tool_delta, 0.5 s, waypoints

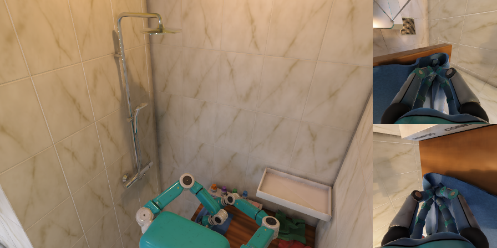R 169 1328 1166, -63 70 33, 10 50 -86, 6, tips 0 -9 124, 11 0 123, 0 10 123, -11 0 124. L 82 1331 1011, -56 77 31, -82 -45 -36, 1, tips 0 7 125, 2 0 121, 0 -7 122, -13 0 121. Base. Camera 1357, 0 49 87, 100 0 0

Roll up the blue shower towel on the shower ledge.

R506506504496504500494t500517490i479500487m500480488r523500485 L506494505500500500499t500483489i486500490m500517488r515500491
